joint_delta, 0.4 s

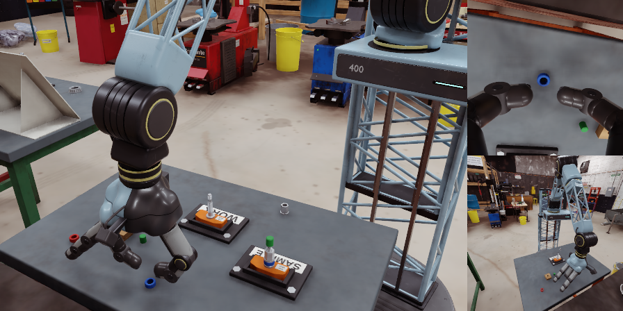R joints 13 53 11 92 -21 36 82, 786 -90 885, 2 -7 -100, 33 -94 7, 26, tips 0 -26 157, 30 125 157, 0 24 160, -30 125 156. Torso joints 597. Camera 1070 360 1353, -66 -60 -46, -66 75 -2

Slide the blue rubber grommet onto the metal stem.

R497518492497498484501495t500501501i500499500m500498500r500500501
